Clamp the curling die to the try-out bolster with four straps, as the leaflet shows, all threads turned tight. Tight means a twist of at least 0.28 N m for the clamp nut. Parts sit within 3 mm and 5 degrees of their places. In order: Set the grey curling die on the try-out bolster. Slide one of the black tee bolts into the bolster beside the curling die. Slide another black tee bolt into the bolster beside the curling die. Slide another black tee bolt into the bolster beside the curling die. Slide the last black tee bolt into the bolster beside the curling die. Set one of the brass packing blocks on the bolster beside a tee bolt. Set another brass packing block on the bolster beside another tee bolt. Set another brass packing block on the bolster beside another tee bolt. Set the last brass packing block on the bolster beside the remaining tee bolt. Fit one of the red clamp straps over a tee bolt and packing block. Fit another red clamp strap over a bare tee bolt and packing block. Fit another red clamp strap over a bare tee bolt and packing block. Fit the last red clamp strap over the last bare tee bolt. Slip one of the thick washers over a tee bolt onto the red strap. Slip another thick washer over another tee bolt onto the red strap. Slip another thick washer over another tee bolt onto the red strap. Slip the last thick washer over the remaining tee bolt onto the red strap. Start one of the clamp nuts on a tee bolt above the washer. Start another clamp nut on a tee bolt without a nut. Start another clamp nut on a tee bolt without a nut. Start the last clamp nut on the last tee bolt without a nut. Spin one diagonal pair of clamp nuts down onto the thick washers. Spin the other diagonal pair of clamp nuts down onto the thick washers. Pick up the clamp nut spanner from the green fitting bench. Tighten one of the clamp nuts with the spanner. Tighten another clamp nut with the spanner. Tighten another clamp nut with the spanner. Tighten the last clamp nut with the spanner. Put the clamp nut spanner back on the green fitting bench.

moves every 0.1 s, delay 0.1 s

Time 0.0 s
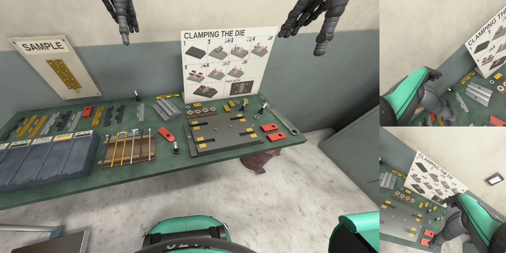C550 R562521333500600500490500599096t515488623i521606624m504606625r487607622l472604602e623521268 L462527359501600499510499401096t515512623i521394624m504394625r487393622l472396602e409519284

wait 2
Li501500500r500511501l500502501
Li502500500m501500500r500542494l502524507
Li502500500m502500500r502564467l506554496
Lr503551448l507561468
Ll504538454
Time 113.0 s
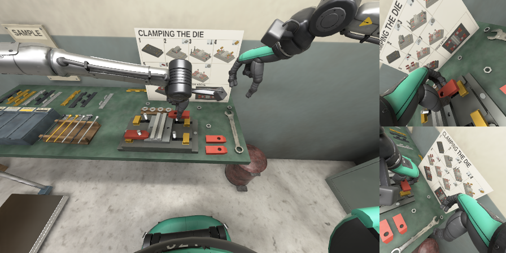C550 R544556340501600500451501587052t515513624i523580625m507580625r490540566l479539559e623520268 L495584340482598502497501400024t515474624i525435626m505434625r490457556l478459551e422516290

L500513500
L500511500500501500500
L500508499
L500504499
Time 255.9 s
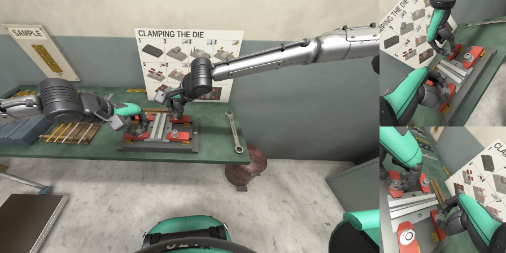C550 R491586340500600500445499584013t514533624i524560625m506562625r490541557l478541552e585511300 L460587320499600499451499413012t516466624i524438625m506440625r490459557l479459552e380528250

R499499500500551499500t501508498i499498499m500497499r500501499l500501499 L500499500501544500500t499490497i499506498r500499499l500499499
R499499500500553499500t501507498e453497509 L500499501501546500500r499498499
R500499500500554499500t501508498r499502499 L500499501500547500500t500487496i498508498m500506498
R500499500500555499500t502509497i499497499m499496498e451506506 L500499500500550500500t500486495
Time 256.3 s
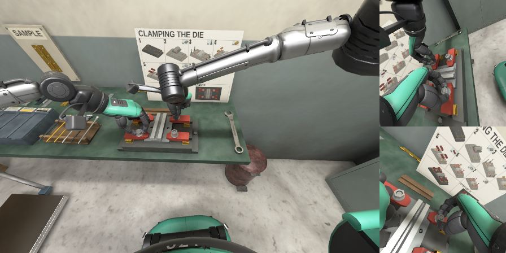C550 R490586341499600501516499599014t514533624i524561625m507562625r490542556l478542551e570509303 L460587320499600500409499459012t515466624i524438625m506440625r490458556l478458551e380529250

R500499500499556499500t502510497m499495498 L501499500500553500500
R500499500499556499500t502512497i499496499m500494498e455514502 L502499500500555500500t500488496m501505498e524502541
R500499499499548499500t503514496i499495499m500493498 L502499500499548500500t499489496i499507497m501504498
R500499498499528499500i499494498m500493497 L501499500499528500500t499490497
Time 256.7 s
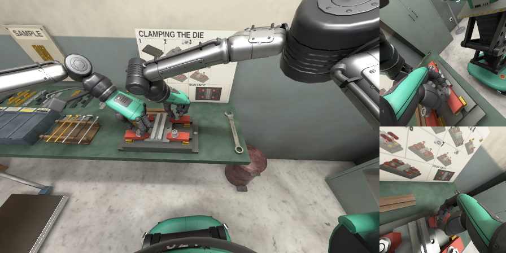C550 R490586341499600501581500559013t514533624i523560625m506562625r490543556l478542551e551513305 L460587320500600500405500533012t515466624i523438625m506440625r490457556l478458551e387530264

Rt503512496i499495498m500493497 L501499499t499490497i499506498m500503498
Rt502510497i500497499m500495498 Lt499488496i499507498m500504498
Rt502509498 Lt500485495i499508498m500505498
hold
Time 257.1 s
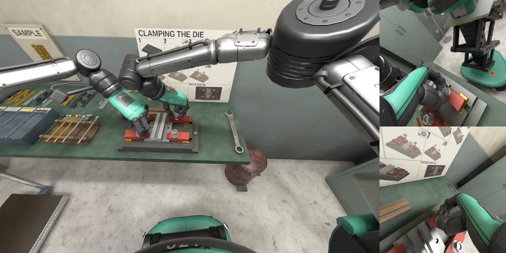C550 R490586341500600501589499546013t515533624i524561625m506562625r490543556l478542551e546515305 L460587320500600500412501547012t514467624i524438625m506440625r490457556l478458551e391531269

Rt501508498 Lt501484495i498509498m499507498
R500499499t501507498i499498499m500496498 Lt501485495i498508497m499506498
Rt501505499i499498500m500497499r500500501 Lt501486496
R500499499t500504499i499499500r500499502l501500501 Lt501489497i499506498m500504499
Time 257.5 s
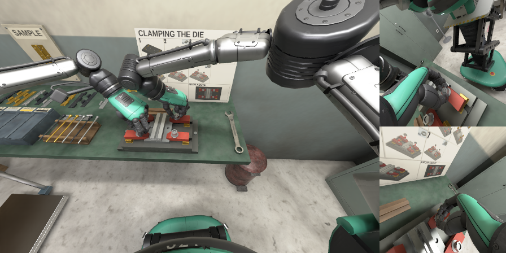C550 R490586341500600501589500546013t515533624i524561625m506562625r490543556l478542551e546515305 L460586320500600499412500547012t514466624i523439625m506440625r490457556l478458551e391531269

Rl501499502 Lt501490497m500503499
R500499499t500504499m500498499r500499502l501499502 Lt501490497i499505498
R500499499500499500500t500503499i500499500 L500499500500499500500t501492498i499504499m500502499
R500499499500482501500t500501500m500499500 L500499500500482500500t500497499i500502499m500501499
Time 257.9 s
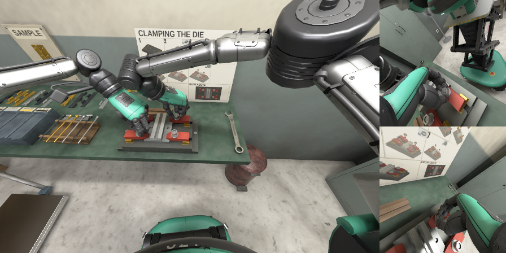C550 R490585340500600500589500546014t515533625i523561625m506562625r490542558l479541553e546515305 L460586320500600499411500547012t514467624i523439625m506440625r490457556l478458551e391531269

R500499500500461501500t500499500i500501500m499500500r500500499l500501499e528485499 L500499499501461500500t500501500i501500500m500499500e479496469
R501499499501448500500t500499500m500501500 L500499498501449500500i500499500
R501499498501445500500t500498500i500502500m500502500e544485496 L500499498500447500500t500502500i500498500m500498500
R501499499500445500500t500498500i500503500m501503500 L500500499500449500500t501502500i499497500m500497500e484495467
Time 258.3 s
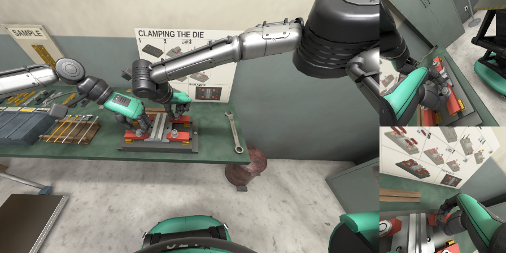C550 R490586340500600501550499586017t515531625i524562625m506563626r490542558l478541552e555511305 L460586320499600500400499493016t513469624i524437625m506439625r490457556l478458551e384529259

R501500500500447500500t500495500i500505500m500505500 L500500500500452500500t501504500i500495500m500495500
R501499500500448501500m500503500r500500503l501498503 L501498500501454499500i500497500m500494500r500501502l500501501
R501501500500449501500r500500504l500499503e544505491 L501500498500455499500t501503500m500496500r500502506l501502505
R501500501500452501500r500499503l501497504 L501499499500457500500m500499500r500501504l500502504
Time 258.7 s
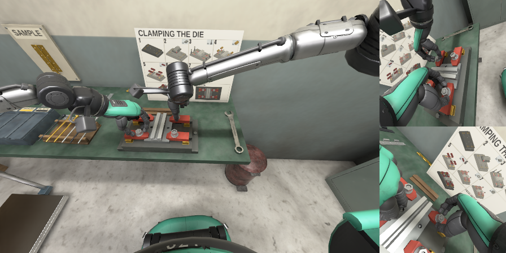C550 R490585340500600500476500597026t515526625i524567626m506568626r490542559l479540553e574509302 L460586320499600500428500431024t514473624i523433625m506433625r490458557l478459551e380528248

R501499501500456500500r500500502l500499504 L500500500500459500500r501503504l501501506
R501500501500458500500r500500502l501499504 L500500501501460500500r500501505
R500500501500460501500r500500502 L500500501500461500500l501500504
R500500502500463501500r500500502 L500500501500462500500r500499503
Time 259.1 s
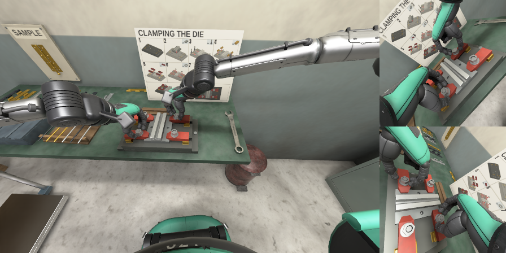C550 R490585340501600501422500563027t515526625i524568626m506568626r490542562l479539558e586512299 L460586320500600500478500402025t515474624i523433625m506433625r490460564l479461558e381527251

R501500502500465501500r500500502e507531504 L500500500500463501500
R501500501499475501500 L500500500500474501500r500500501
Rr500499501
R500500499500497500500r500499501
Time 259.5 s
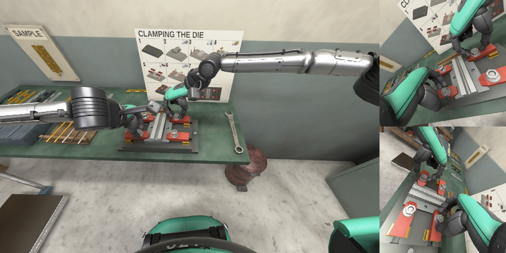C550 R490585340499600501404499526027t515526625i524568626m506568626r490542565l479539559e589522300 L460586320500600501521501402025t515474624i523433625m506433625r490460566l479460559e386526262

R499499499
Rr500499501
hold
hold
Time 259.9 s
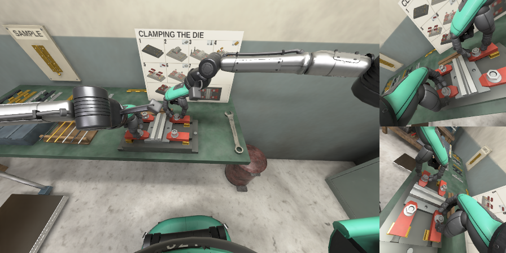C550 R490585340499600501403499525027t515526625i524568626m506568626r490540566l479539559e590523301 L460586320499600501521501402025t515474624i523433625m506433625r490460566l479460559e387526263

hold
R500500501
hold
hold
R501500500
